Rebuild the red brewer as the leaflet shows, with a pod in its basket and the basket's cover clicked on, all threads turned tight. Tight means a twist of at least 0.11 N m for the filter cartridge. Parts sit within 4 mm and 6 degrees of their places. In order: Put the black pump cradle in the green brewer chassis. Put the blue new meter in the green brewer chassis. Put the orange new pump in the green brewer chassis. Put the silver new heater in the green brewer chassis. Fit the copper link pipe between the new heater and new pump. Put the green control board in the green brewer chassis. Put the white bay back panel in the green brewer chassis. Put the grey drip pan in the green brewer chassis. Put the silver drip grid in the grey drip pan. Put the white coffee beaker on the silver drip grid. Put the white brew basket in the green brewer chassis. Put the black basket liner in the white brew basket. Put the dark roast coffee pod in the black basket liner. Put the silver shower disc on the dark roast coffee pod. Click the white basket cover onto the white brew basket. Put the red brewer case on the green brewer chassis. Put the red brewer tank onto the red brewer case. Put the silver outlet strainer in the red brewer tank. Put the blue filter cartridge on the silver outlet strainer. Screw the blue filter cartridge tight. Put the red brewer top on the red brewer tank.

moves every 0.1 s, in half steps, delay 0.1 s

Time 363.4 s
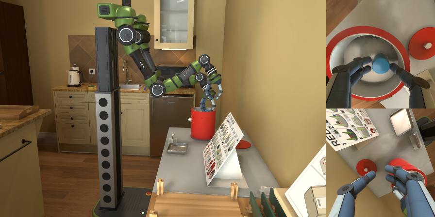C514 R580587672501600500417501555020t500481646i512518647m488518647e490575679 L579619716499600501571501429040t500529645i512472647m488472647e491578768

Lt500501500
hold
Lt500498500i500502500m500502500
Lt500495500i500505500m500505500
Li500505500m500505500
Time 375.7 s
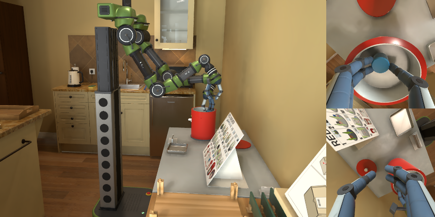C514 R580587672501600500417501555020t500481646i512518647m488518647e490575679 L579619716500600500426500433031t500525645i512476647m488478646e512565762

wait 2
R512498504500496500500t500493500i500508500m500508500 Lt500493498i500506499m500503499
R530498506500494500500t500489500i500511500m500511500 L498494504t500501500i500501500m500501500
R563498512499488502500 Lt500502500i500499500m500498500
R592500518500482500500 L499492502499500497500t500502500i500497500m500497500
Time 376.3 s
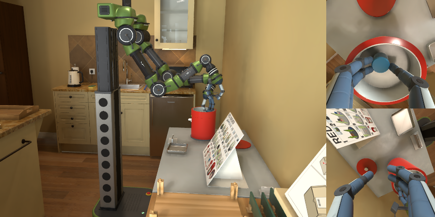C514 R583587672501600500416500554035t500473646i512525647m488525647e491574679 L579619716500600500426500433034t500527645i512475647m488478646e512565762

R613512521500478500500 L499484502498496495500t500502500i500497500m500497500
R621526523500476500500 L497472501496492491500
R619550522498478499500 L495448502489486486500
R613570521499478497500 L493420505484480483500m500497500
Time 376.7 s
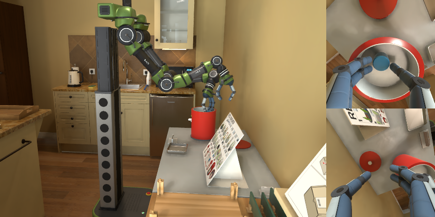C514 R601590675499600500410499543042t500470646i512528647m488529647e503566679 L579616716503600499427502431039t500529645i512472647m488475646e511566763

R606586520499480497500 L485398517478474482500
R598592518501482498500 L477384531474470485500
R580580516501484498500 L468384549470466489500
R557560511502488496500 L461388563469466495500m500499500
